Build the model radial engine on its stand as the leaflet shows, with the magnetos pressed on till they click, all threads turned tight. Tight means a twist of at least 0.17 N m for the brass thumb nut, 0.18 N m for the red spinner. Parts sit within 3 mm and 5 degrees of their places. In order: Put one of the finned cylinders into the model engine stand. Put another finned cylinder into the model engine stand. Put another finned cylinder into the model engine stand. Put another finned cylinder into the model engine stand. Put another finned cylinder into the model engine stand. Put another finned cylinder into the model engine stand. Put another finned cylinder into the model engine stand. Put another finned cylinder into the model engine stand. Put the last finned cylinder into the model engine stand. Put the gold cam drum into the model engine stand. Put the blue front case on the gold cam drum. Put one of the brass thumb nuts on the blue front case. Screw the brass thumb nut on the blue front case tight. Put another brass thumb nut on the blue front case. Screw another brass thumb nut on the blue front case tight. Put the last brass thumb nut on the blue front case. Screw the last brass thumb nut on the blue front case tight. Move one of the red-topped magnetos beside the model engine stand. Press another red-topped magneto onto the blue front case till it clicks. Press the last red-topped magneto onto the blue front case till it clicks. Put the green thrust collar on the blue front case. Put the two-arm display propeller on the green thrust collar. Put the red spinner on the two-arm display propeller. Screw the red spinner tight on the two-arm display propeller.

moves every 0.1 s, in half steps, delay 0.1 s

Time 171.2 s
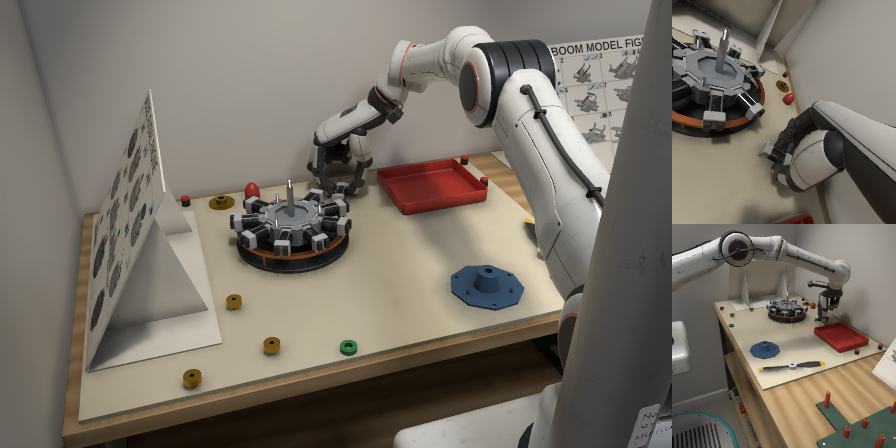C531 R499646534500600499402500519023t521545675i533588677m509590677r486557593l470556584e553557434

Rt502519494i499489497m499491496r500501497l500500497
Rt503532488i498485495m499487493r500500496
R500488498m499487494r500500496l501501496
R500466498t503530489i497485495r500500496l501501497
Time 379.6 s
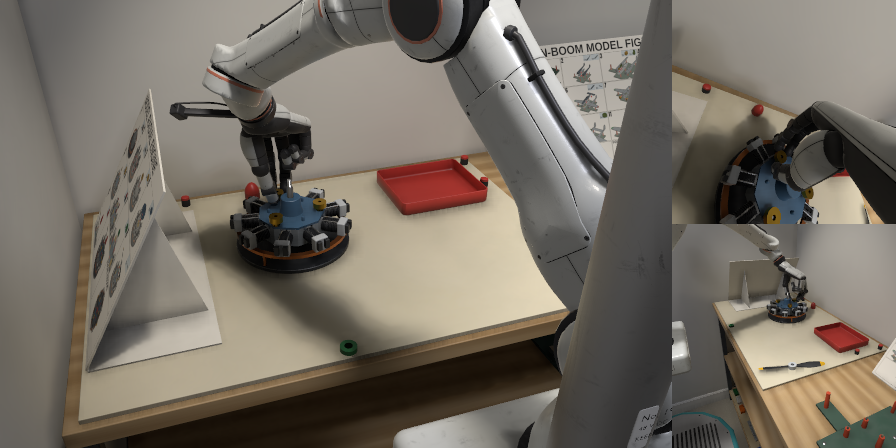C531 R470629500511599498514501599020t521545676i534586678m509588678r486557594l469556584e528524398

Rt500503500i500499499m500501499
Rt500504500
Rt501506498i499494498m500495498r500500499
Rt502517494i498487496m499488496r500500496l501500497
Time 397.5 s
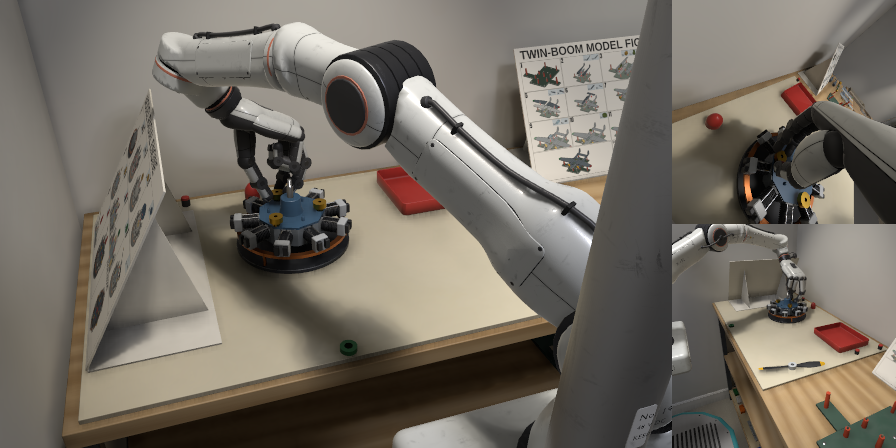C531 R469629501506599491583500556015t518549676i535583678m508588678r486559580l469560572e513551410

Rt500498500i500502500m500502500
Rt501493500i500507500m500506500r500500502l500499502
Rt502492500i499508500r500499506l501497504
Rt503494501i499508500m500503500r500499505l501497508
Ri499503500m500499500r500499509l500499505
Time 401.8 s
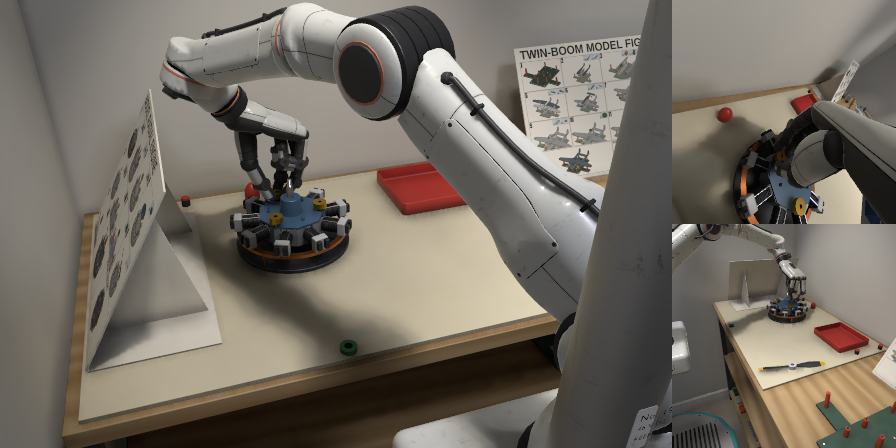C531 R469629501507599492574500567011t517551676i534583677m508585678r486558582l469558574e515544407

Rm500483492r500502498
hold
hold
Rt506516495i498495498m500491496
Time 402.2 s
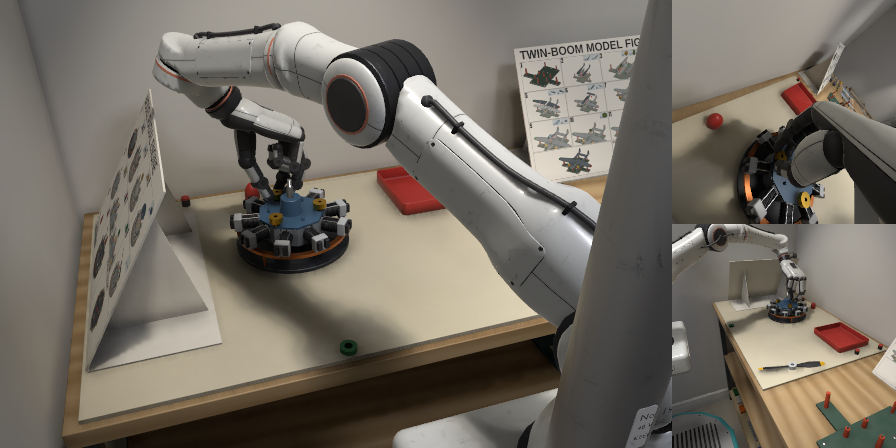C531 R469629501506599491583500556011t517552676i534582677m508586678r486560580l469559573e513551410

Rt499500500i499500500m499500500r500499500
Rt500499500i500501500m500501500
Rt500499500i500502500m500501500
Rt501499500i500502500m500502500
Rt501498500i500502500m500502500
Rt503491500i500508500m500506500r500499505l500498504
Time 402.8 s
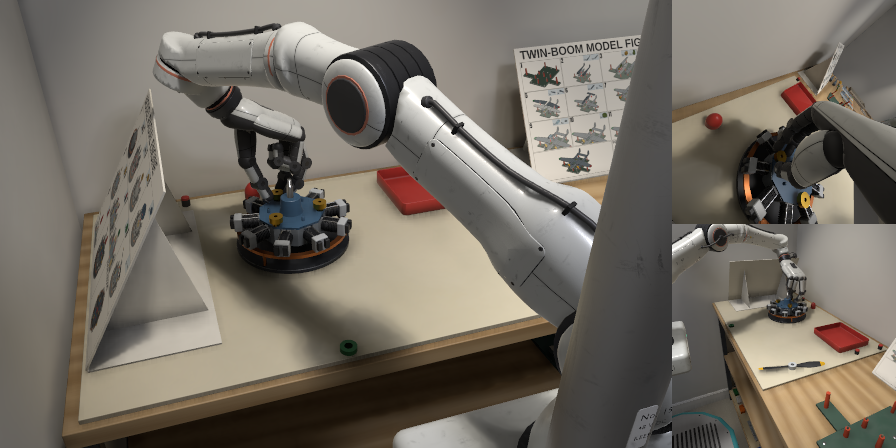C531 R469629501506599491583500556017t516549676i535585677m508588678r486559580l469559573e513551411

Rt504491500i499510500m500504499l500498505
Rt503494501i499508501r500499510l501496506
Ri499501501m501500500l501498506
R502498498500494500500t501500500r499499506l501499506
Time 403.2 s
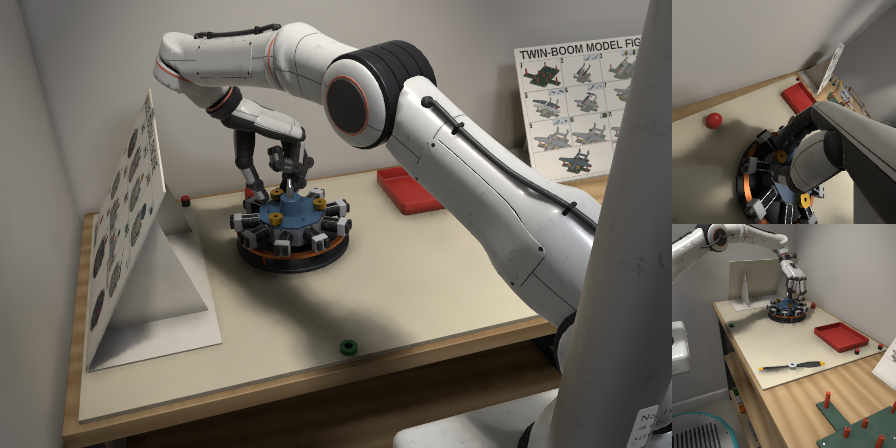C531 R469629501506599490583500556032t520540676i534595677m508593678r486558586l469556578e513551411

R502496498500482500500
R502496496502470500500t501500500i500499500r500500503
R502496496502460500500l500500501
R502496496500454500500
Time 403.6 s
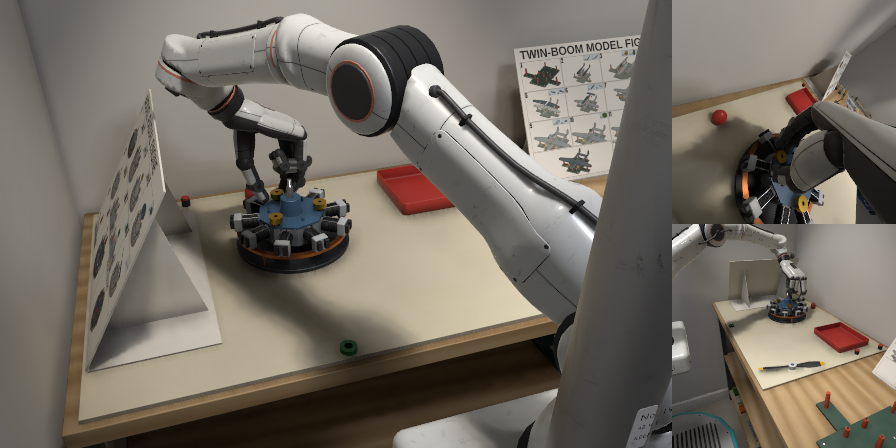C531 R469629501508599491575500566031t521540676i534593678m509593678r486557592l470555583e515545408

R502496496500452502500
R502496496502452502500l501500501
R504496496502454502500
R504496498500458502500
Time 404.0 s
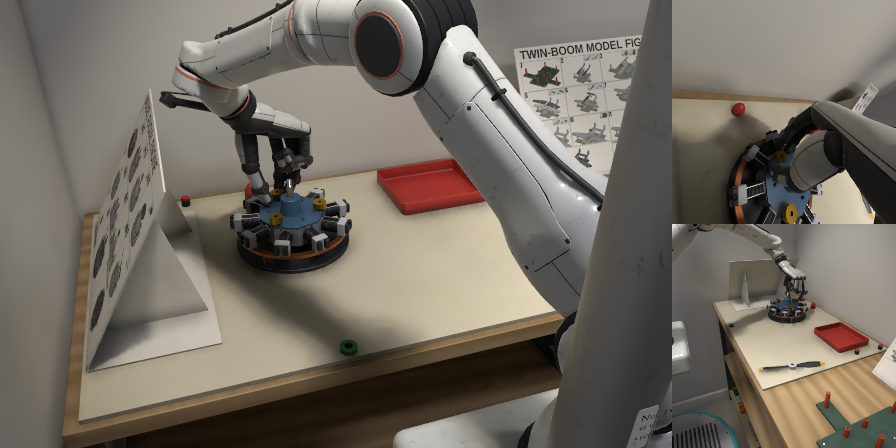C531 R470629500510599494547500588031t521540677i534593678m509593678r486557594l470555584e522533402

R504496498500464502500
R502498498502472502500
R502498498502478502500
R502496498500486500500
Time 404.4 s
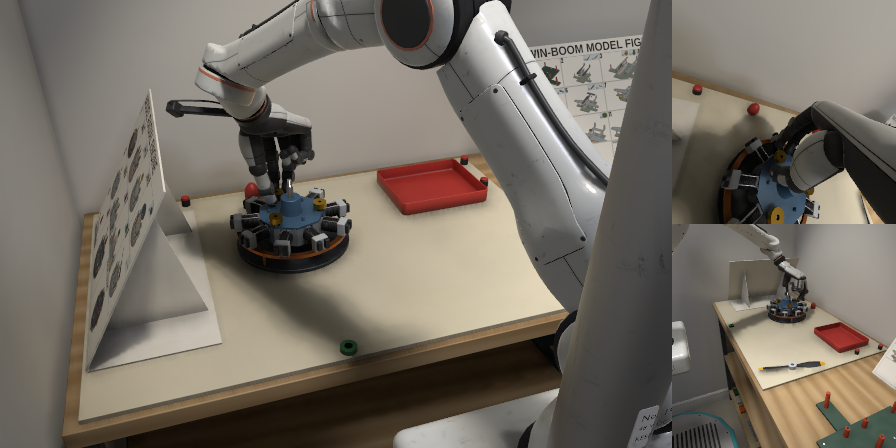C531 R470629500511599497520501598031t521540677i534593678m509593678r486557594l470555585e527526398

R504496498500494500500
hold
hold
hold
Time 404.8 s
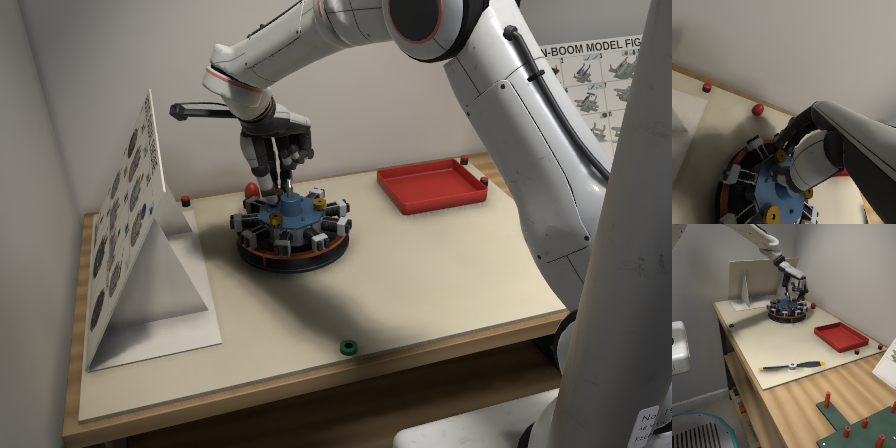C531 R470629500511599497514501599031t521540677i534593678m509593678r486557594l470555585e528524398

Rt500506500i500495500m500495500
hold
Rt500506500i500495500m500494500
Rt500505500i500495500m500494500
Rt500505500i500494500m500494500
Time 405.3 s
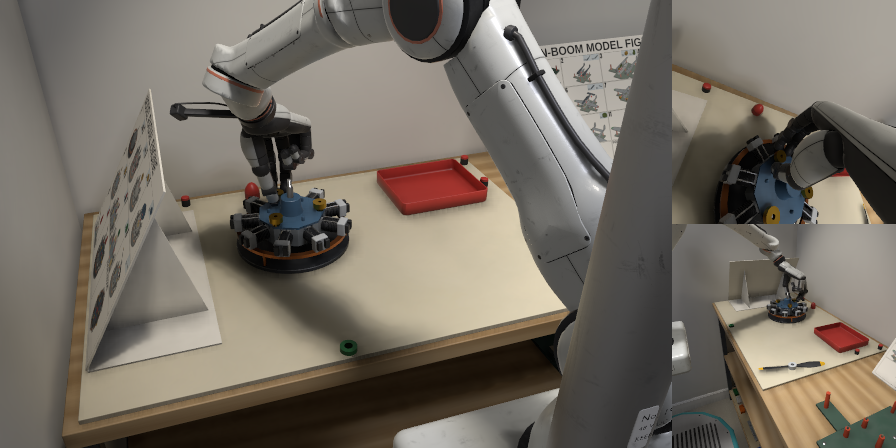C531 R470629500511599497514501599021t521546677i534588678m509588678r486557594l470555585e528524398

Rt500505500i500499500m500500499
R502498498t501506498i499496499m499496498r500500499l500500499
Rt502519493i498491496m499490495r500500496l500501497
Rt503529488i497484494m499483493l501500496
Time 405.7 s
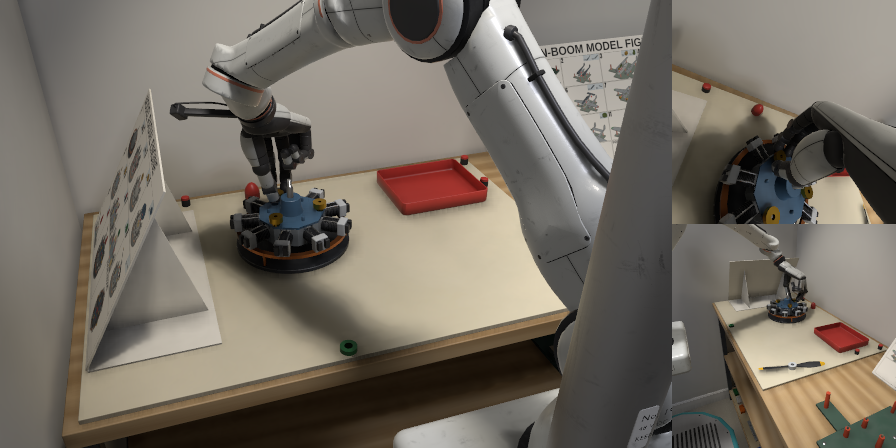C531 R470629500511599497514501599016t521549677i534586679m509586678r486557593l470555584e528524398

Rt503524491i498487495m499486494r500500496l501501496
R502496500500512500500i498488496m499487495r500500496l501501496
R502496500500536500500t503526490i498487495m499486494r500500496
R500496500500552500500t503525491i497488496m500487494r500501496l500501497
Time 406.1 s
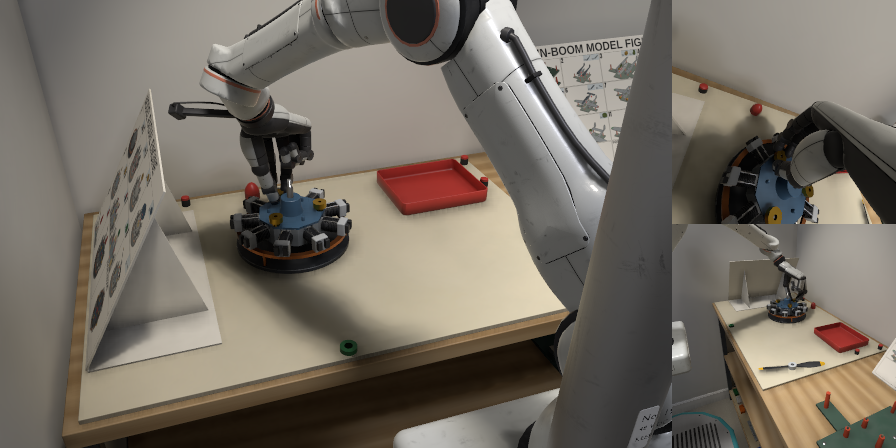C531 R470629500511599497521501598013t520550676i534584678m508585678r486557588l470557579e528525398

R502496500500554500500t504522493i497490497m500488495r499501496l500501497
R502496500500554500500t507523492i497490497m500486494r499501496l500501497
R504496500500554500500t509527490i497488496m499484493r499501496l500501497
R504496498500554498500t511530488i497487495m499482492r500501497l500501497
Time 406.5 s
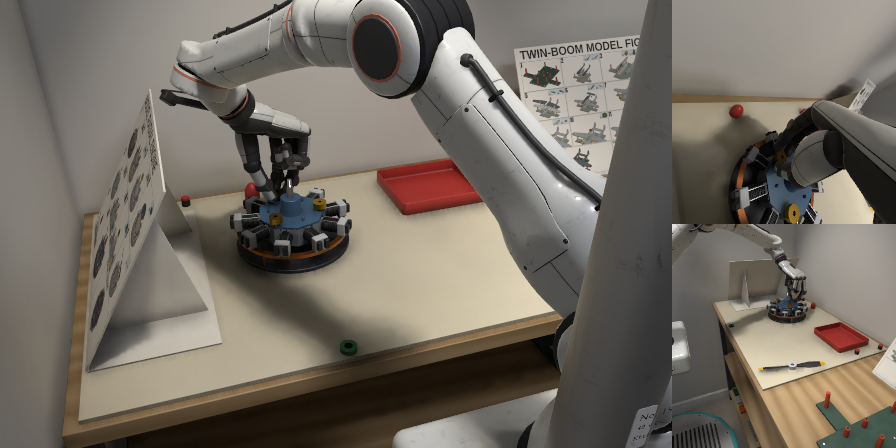C531 R469629501508599494558500581014t515550676i534583678m509587678r486558583l470558575e520535403

R504496498498556498500t512532487i497487495r500502498
R504498496498544500500t514532487m498481491r500502498
R502498496498522500500
hold
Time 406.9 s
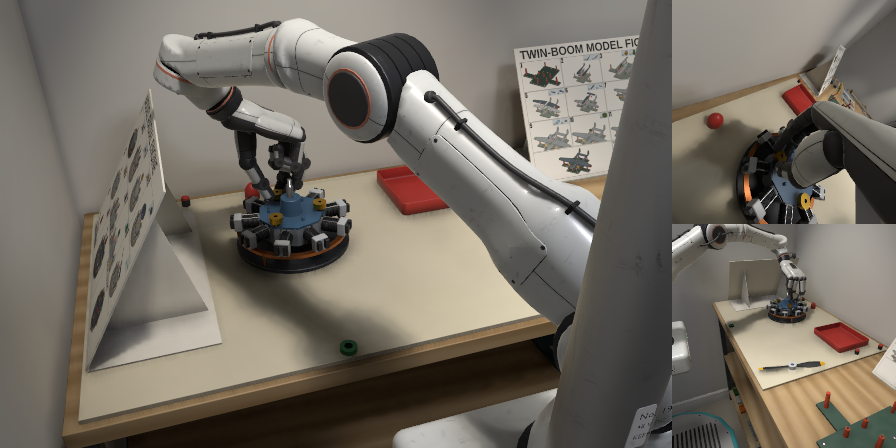C531 R469629501506599492583500556012t515551675i534583677m509585678r486560580l469559573e514549410

R504496498498500500500t515531488i497486495m499483492r499501499
hold
hold
Rt516531488i496485495
hold
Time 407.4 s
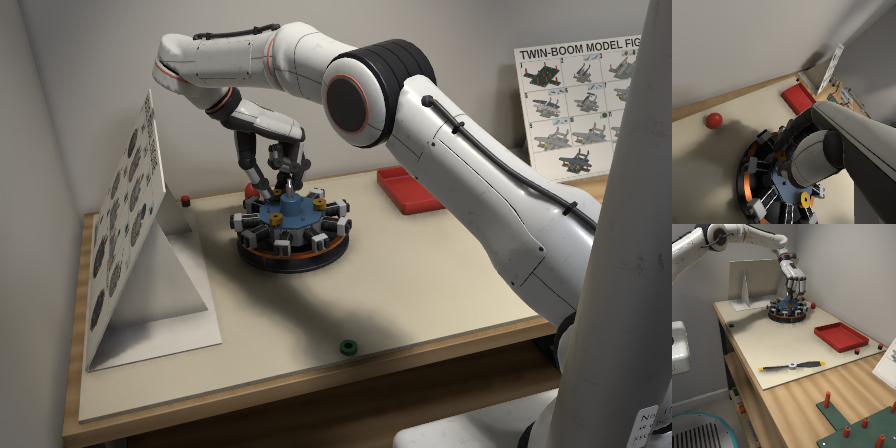C531 R469629501506599491583500556011t515551675i535583677m508584678r485561580l469559572e513551410

hold
R504496496
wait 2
Rt505516495i498492497m500492497
Rt499500500i500499500m500499500
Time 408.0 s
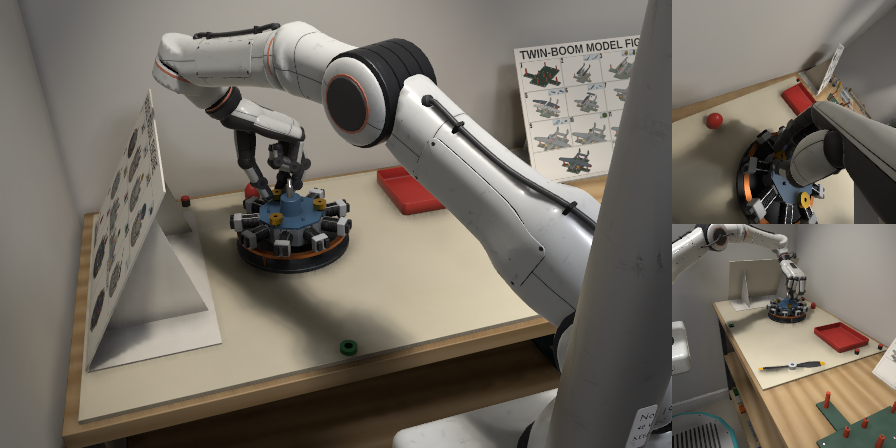C531 R469629501506599491582500557012t522551676i534584678m507585678r485561580l469559572e513551410

Rt500499500i500501500m500501500
Rt500499500i500502500m500501499
Rt501499500i499502500m500502499
Rt501498500i499502500m500502500
Rt500491500i499507500m500507500r500500504l500499502
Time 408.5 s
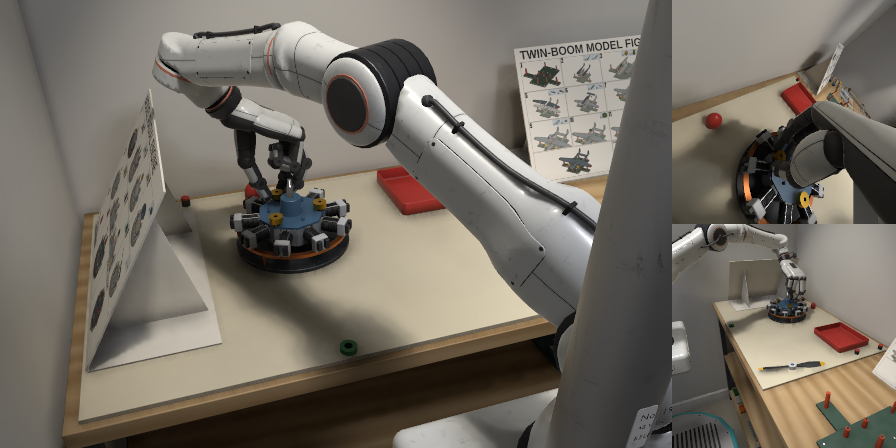C531 R469629500506599491583500556017t522548676i534587678m507587678r485561580l469559572e513551410

Rt500492500i499508499m501506500r500498505l501497508
Rm501503500r500497510l500499506
Ri500501500l501499503
R504498500500494500500r500501505l501500502
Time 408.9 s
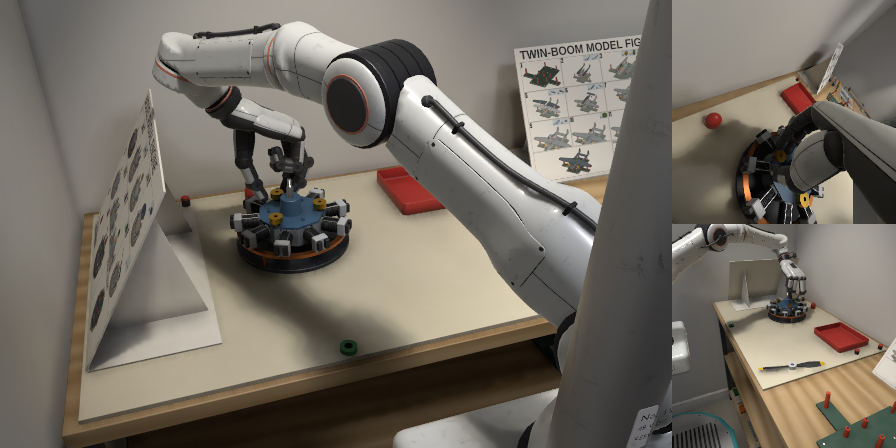C531 R469629500506599491583500556032t522540676i533595677m508593678r485558588l469557579e513551410

R504498498500482500500r500500503l501500502
R502496498500470500500i500499500r500500503l500500502
R500496496500462502500l500500502
R502498496500456502500r500499502l500500502
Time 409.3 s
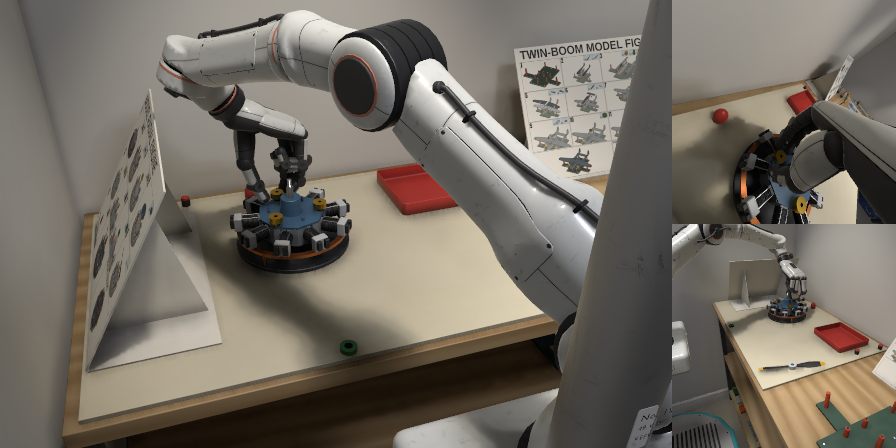C531 R469629501508599491572500569031t522540676i533593678m508592678r486558592l469557581e515545408

R504496496502452502500l501500502
R502496496502452502500
R502496496502454500500l501499501
R504498496502458500500
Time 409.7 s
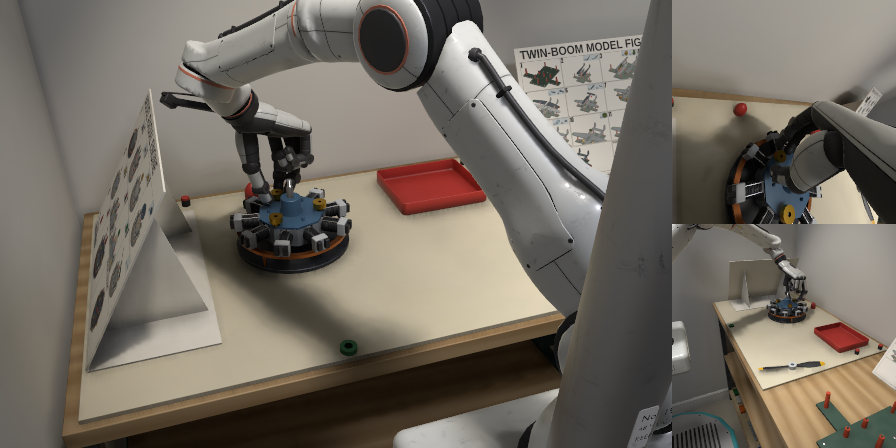C531 R470629500510599494543501590031t522540676i533593678m508592678r486557594l469557583e522532402

R504496498502464502500l501499501
R504496498500470502500
R502496498500476502500
R502498498500486502500
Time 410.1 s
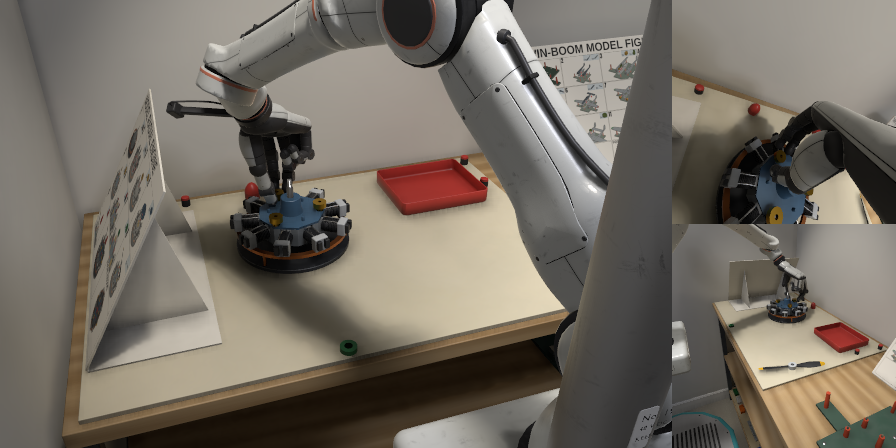C531 R470629500511599497518501598031t522540676i533593678m508592678r486557594l470556584e527526398

hold
R504498500500498500500
hold
hold
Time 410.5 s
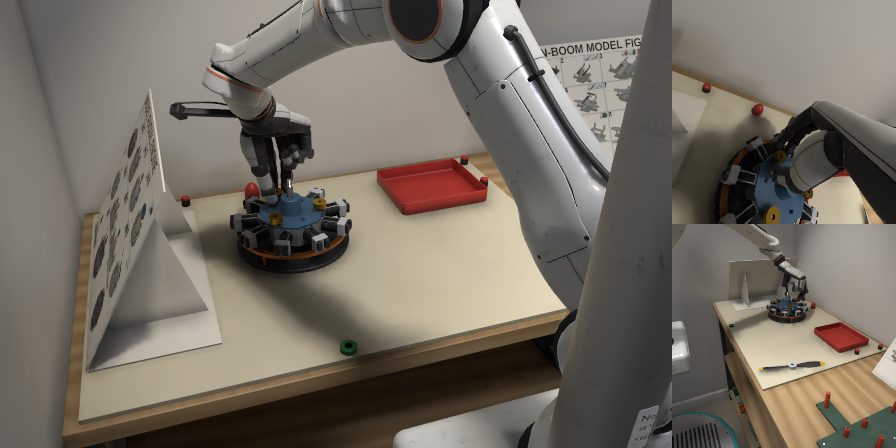C531 R470629500511599497514501599031t522540676i533593678m508592678r486557594l470556584e528524398

R502498498t500504500i500496500m500495500
hold
Rt500504500i500496500m500495500
Rt500503500i500496500m500495500
Rt500503500i500496500m500495500
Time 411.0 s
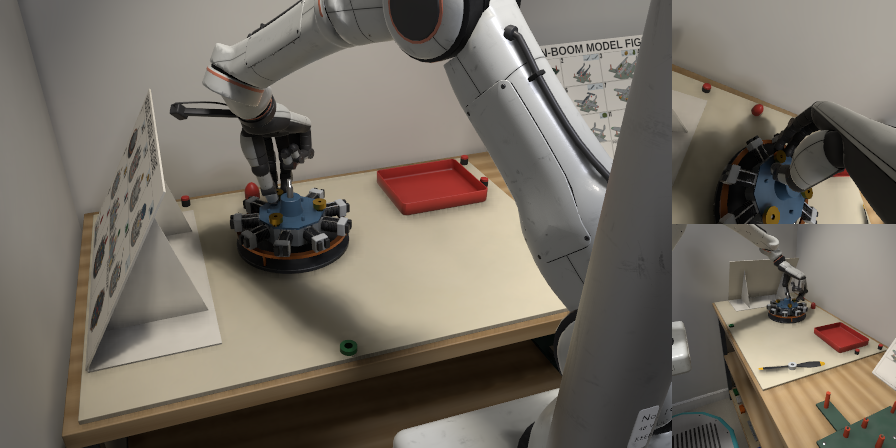C531 R470629500511599497514501599023t522544676i533589678m508588678r486557594l470556584e528524398

Rt500503500i500496500m500500499
Rt499504500i500495500
Ri500501500
Rt500499500i500499500
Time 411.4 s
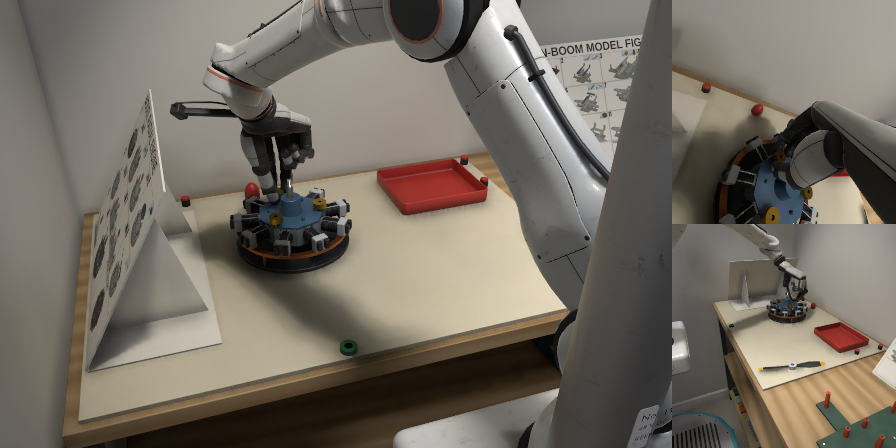C531 R470629500511599497514501599017t521548677i534585679m508587678r486557594l470556584e528524398

Rt501510497i499493498m500494498r500501498l500500499
Rt502521493i498486496m500488496r500500496l500500496
Rt502522493r500500496l501501496
R502496498500512500500r500500496l501501496
R502496498500534500500t502521493r500500496l501501496
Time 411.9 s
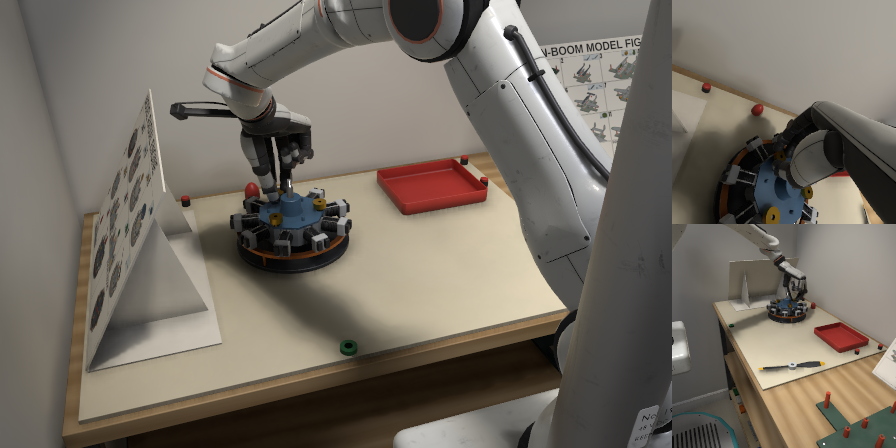C531 R470629500511599497515501599013t522550676i534584678m509585677r486557590l470556580e528524398

R502498500500550500500t502522492i497487495m499489495r500501496
R502498500500554500500t504522492r500501496l500501497
R504498500500556500500t506521493i497489496r500501496l500501497
R506496500500556498500t508522492r500501496l500501497
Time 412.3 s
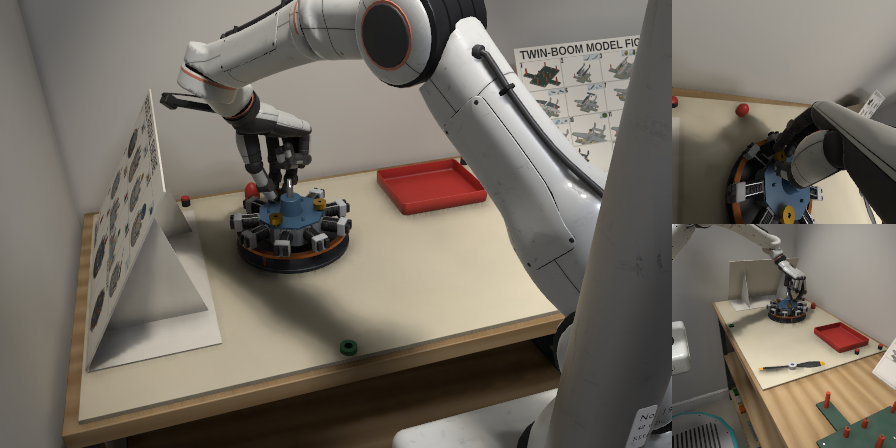C531 R469629500509599494549501587012t516551676i534582677m508586678r486557585l470558576e522531401

R506496498498554498500t511526491i497488496m500485494r500501496l500501497
R506496498498556500500t512529489i497487495m499483493
R506498496498544500500t514530488i496486495m499482492r499502498l500501498
Ri496487495
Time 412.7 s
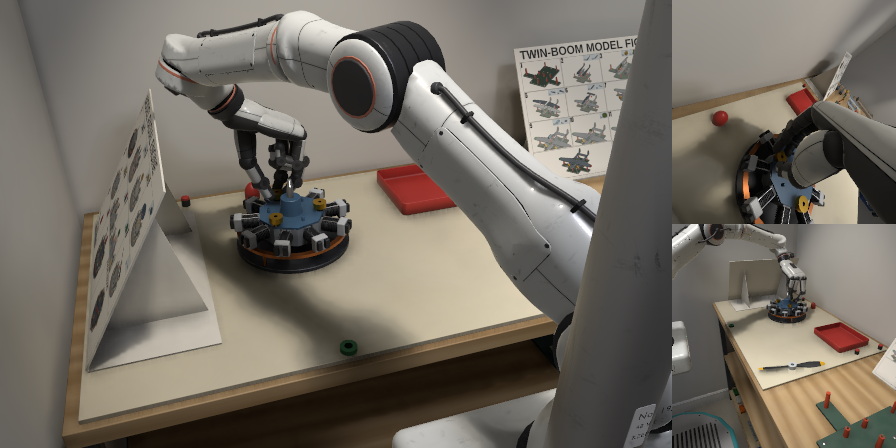C531 R469629501506599492579500561012t514551675i535581677m509587678r486558581l469559573e515546408

Rt516530488r499502499
hold
R506498494500504500500t518531488m499481491r500502499
hold
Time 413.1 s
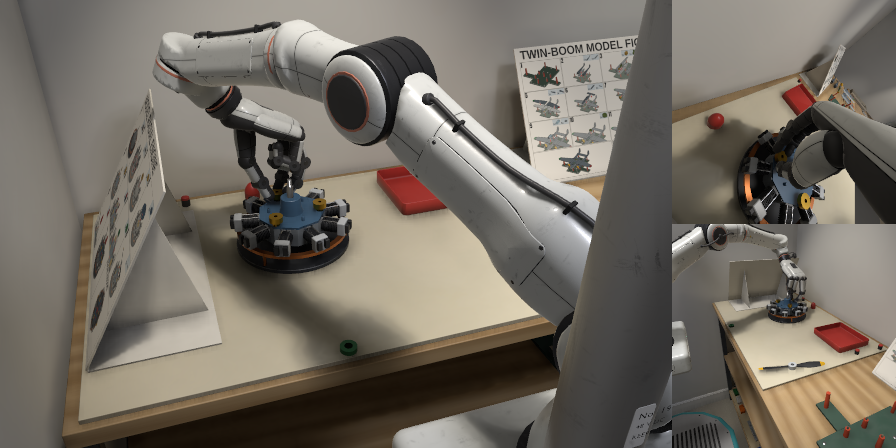C531 R469629501506599491582500557012t514551675i534581677m509587678r485560580l469559572e513550410

hold
Rt510516495i498493498m500490496r499500500
R506498494498502500500t499500500i500499500m500499500r500499500
Rt500499500i500501500m500501500
R506498494t500498500i499502500m499501500
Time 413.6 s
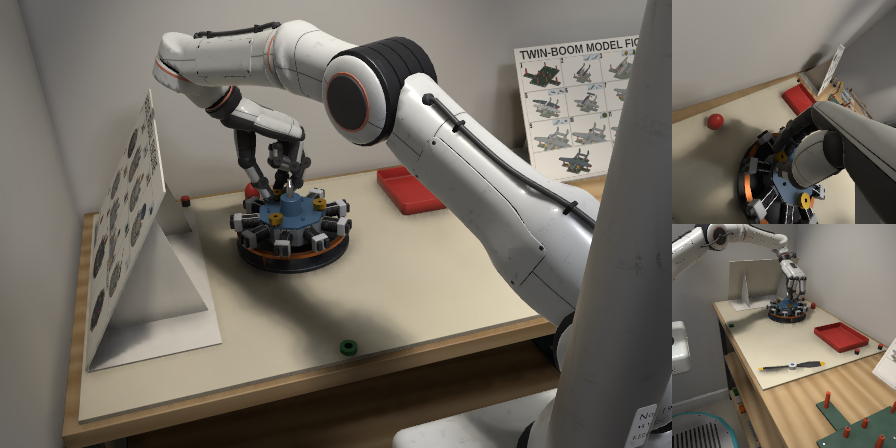C531 R469629501506599491582500557014t513550675i535582678m509589679r486561579l469559572e513550410

Rt501498500m500502500
Rt501498500i499501499m500503500
Rt503493500i499507499m500506499r500500504l501498505
Rt505493500i499508499m500503499r500498505l500498504
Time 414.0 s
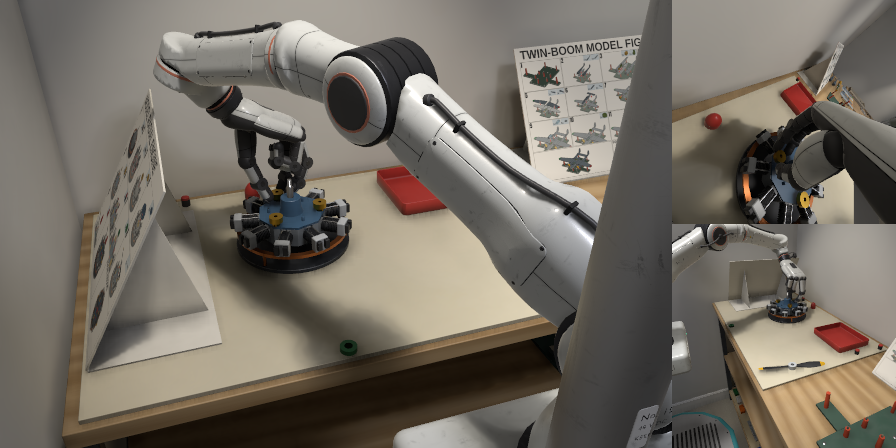C531 R469629500506599491583500556020t514547675i535586678m509591678r486560580l469559572e513550410

Rt506494501i499508500m500501500r500496506l501497508
Ri500502500m500499500r500498508l501499504
R502496500500492500500t503499501i500499501
R504498500500482500500r500500506l501500502
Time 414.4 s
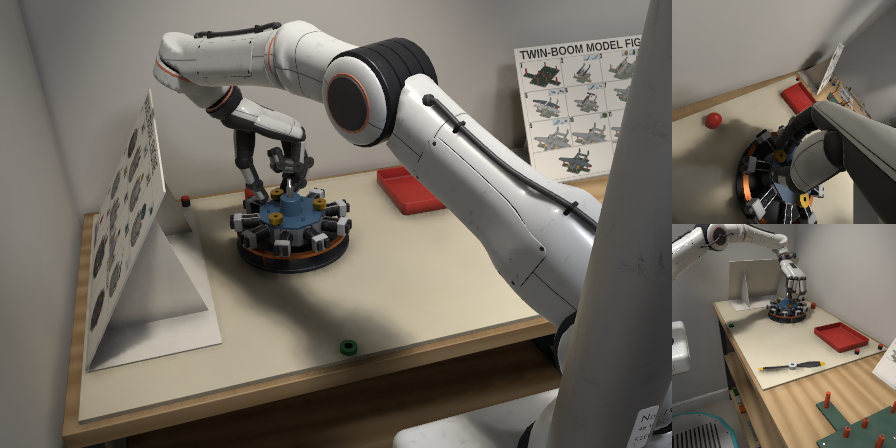C531 R469629500506599491582500557032t520540676i534594677m509593678r486557589l469556580e513551410

R504498498500470500500l500500502
R502498496500462500500r500500503l500500502
R500496496502456500500l500500503
R502496496502450502500
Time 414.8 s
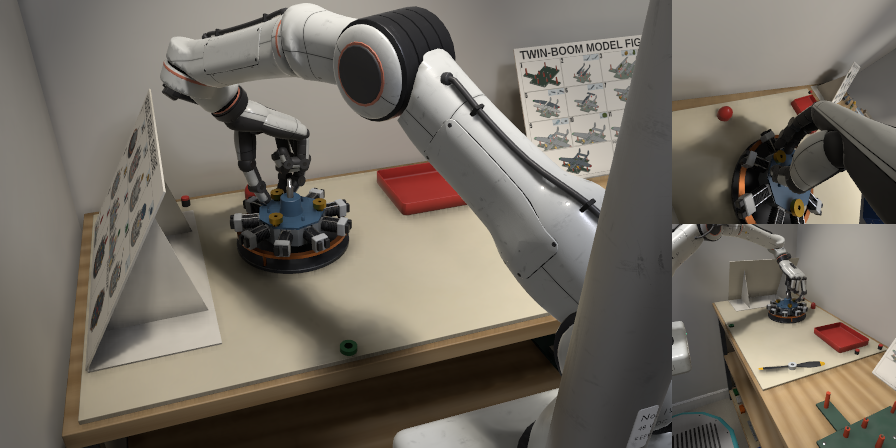C531 R470629500509599492566500575031t521540677i534592678m509593678r486557593l469556582e517542407

R502496496500450502500
R504496496502454502500l501499501
R502496496502460502500
R504496498502466502500
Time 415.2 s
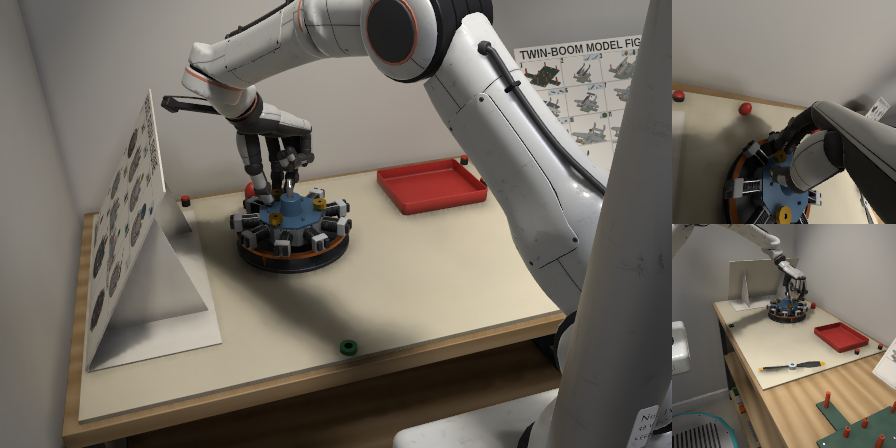C531 R470629500511599495535501594031t521540677i534592678m509593678r486557594l470555584e523530401

R504496498500470502500
R504496498500476500500
R502496498502486500500
R502498498502494502500
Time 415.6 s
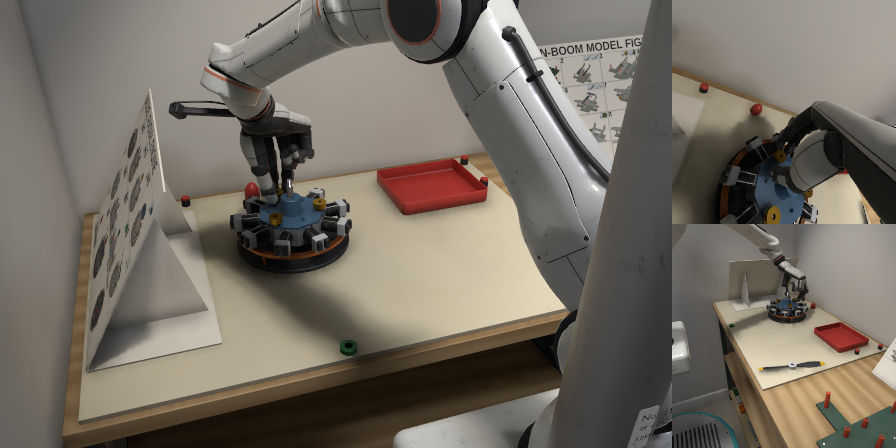C531 R470629500511599498515501599031t521540677i534592678m509593678r486557594l470555584e528525398

hold
hold
hold
Rt500505500i500494500m500495500
hold
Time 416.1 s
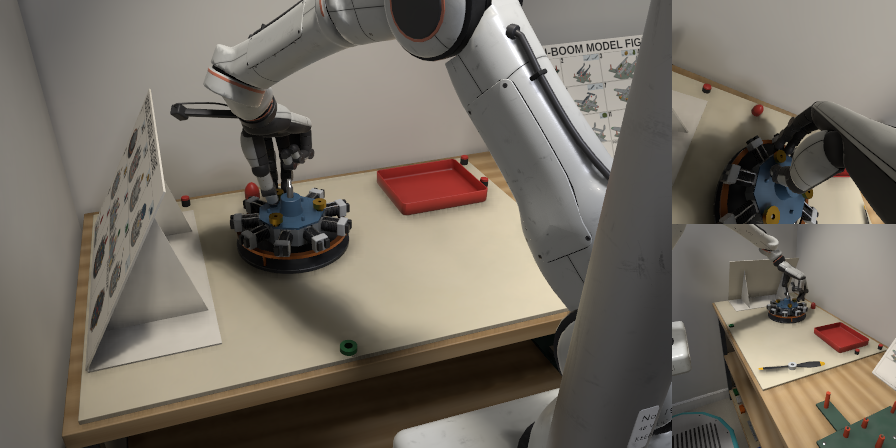C531 R470629500511599498513500599031t521540677i534592678m509593678r486557594l470555584e529524397

Rt500505500i500494500m500495500
Rt500505500i500494500m500495500
Rt500504500i500499500m500495500
Rt500505500m500501500
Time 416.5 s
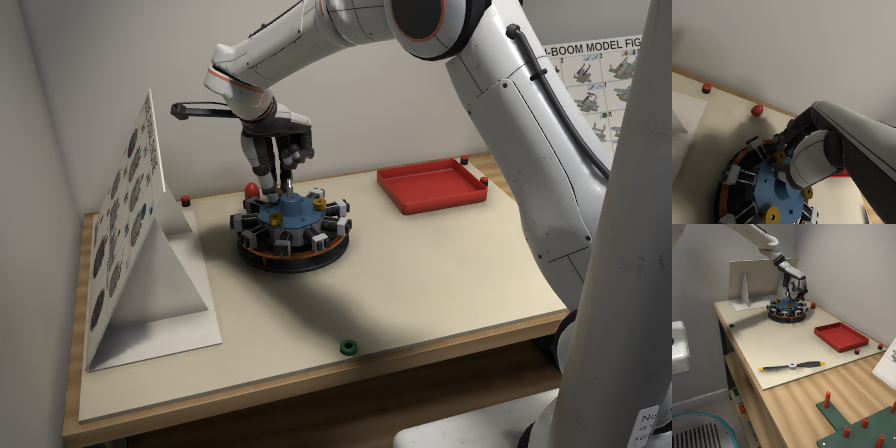C531 R470629500510599498513500599018t521547677i534586679m509587678r486557594l470555584e529524397

Rt500505498i499494498m500497498r500500499
Rt502517494i498487496m500491496r500500496l500501497
Rt503528489i497481494m499484493l501500496
Rr500500496l501501496
R502498498500512500500t503531488i496482493m499485493r500500496l501501496
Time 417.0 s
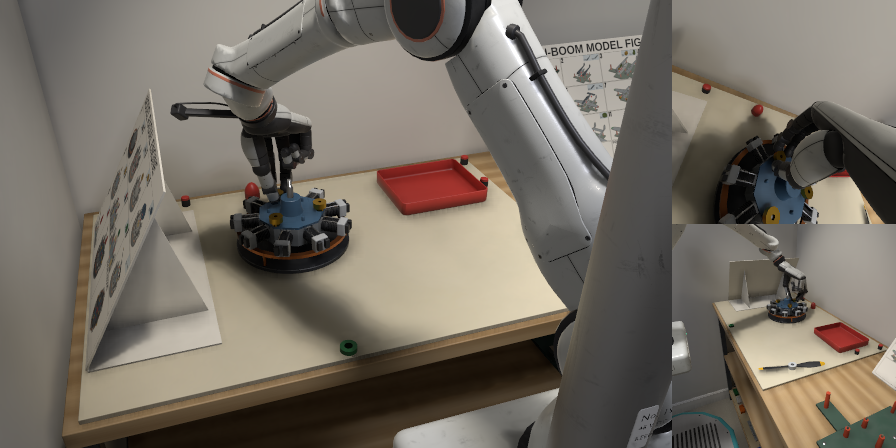C531 R470629500510599498514500599014t522550676i534584678m509586677r486557591l470556582e529524397

R502498500498536500500r500500496
R502498500498550500500t503530488m500486494r500501496l500501497
R502496500500554498500r500501496l500501497
R504496500500554498500
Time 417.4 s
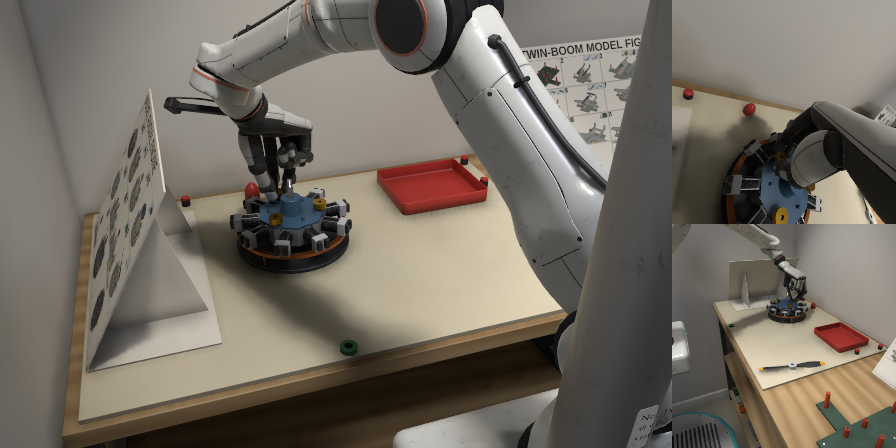C531 R470629500509599496536501593012t519550676i534582678m508585677r486557586l470557578e524529400

R504496500498554500500t509530488i497484494r499501496l500501497
R506496498498554500500
R506496498498554498500t513529489i497487495m499484493r499501497l500501498
R506498496498542498500
